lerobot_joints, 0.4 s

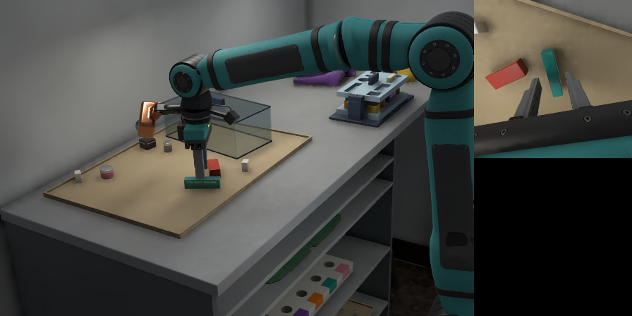R joints -1 2 104 0 75 -23, 668 12 55, 0 0 -100, -41 91 0, 38. Base. Camera -153 1224 735, 47 -78 -41, -87 -49 -6
{"j1.pos": -1.2, "j2.pos": 1.8, "j3.pos": 103.5, "j4.pos": -0.1, "j5.pos": 74.6, "j6.pos": -22.9, "grip.pos": 35, "forward.pos": 0.0, "left.pos": 0.0, "turn_left.pos": 0.0}

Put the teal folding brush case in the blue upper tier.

{"j1.pos": -1.3, "j2.pos": 2.0, "j3.pos": 103.6, "j4.pos": 0.0, "j5.pos": 74.3, "j6.pos": -22.9, "grip.pos": 35, "forward.pos": 0.1, "left.pos": 0.0, "turn_left.pos": 0.0}
